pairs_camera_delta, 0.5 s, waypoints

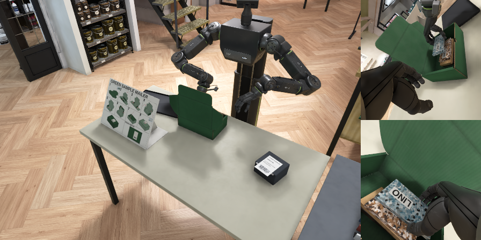R 109 -57 1563, -1 84 55, -56 45 -70, 49, tips 13 9 105, 17 71 105, 3 71 106, -11 71 102, -23 67 92. L 343 -56 1433, -12 88 46, 99 7 12, 35, tips 12 -15 104, 18 -63 105, 3 -63 105, -11 -64 102, -23 -66 92. Base. Camera 1023, -5 -78 -62

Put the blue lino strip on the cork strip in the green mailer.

R: position x=+3 y=+30 z=+21 rotation rx=+5.3 ry=+4.4 rz=-1.0 grip=-14 thumb thumb_x=+1 thumb_y=+31 thumb_z=-7 index index_x=-1 index_y=-17 index_z=-2 middle middle_x=+0 middle_y=-10 middle_z=-2 ring ring_x=+0 ring_y=-4 ring_z=+0 little little_x=+0 little_y=+0 little_z=+0 | L: position x=+0 y=+0 z=+0 grip=+1 thumb thumb_x=+0 thumb_y=+0 thumb_z=+1 index index_x=+0 index_y=-1 index_z=+0 middle middle_x=+0 middle_y=+0 middle_z=+0 ring ring_x=+0 ring_y=+0 ring_z=+0 little little_x=+0 little_y=+0 little_z=+0 | base forward=+0 left=+0 turn_left=+0.0
